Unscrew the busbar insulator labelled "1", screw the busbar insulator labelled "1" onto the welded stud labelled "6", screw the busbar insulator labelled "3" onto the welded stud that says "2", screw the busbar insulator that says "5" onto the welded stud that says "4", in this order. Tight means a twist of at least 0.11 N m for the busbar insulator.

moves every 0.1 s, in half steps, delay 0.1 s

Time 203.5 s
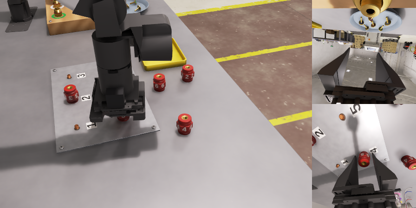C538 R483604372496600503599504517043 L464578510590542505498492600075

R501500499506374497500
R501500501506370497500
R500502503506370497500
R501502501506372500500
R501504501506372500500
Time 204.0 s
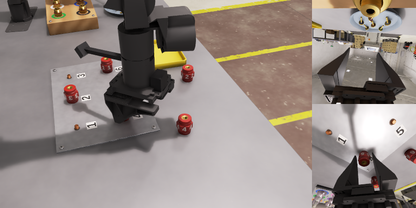C538 R483604372495600503530499596043 L464578510590542505498492600075

R504502501506374497500
R501502501506372497500
R503500503506372497500
R501498501505370494500
R500496500505372494500
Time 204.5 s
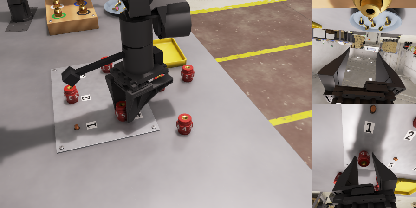C538 R483604372495600502429495570043 L464578510590542505498492600075

R501496501505372494500
R503498503507372495500
R501498501506372497500
R501498501504384496500
R500498503504402496500
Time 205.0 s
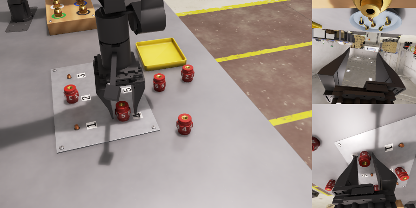C538 R484605372495600502405496469043 L464578510590542505498492600075

R499498501503438497500
R499498501501474499480
hold
hold
hold
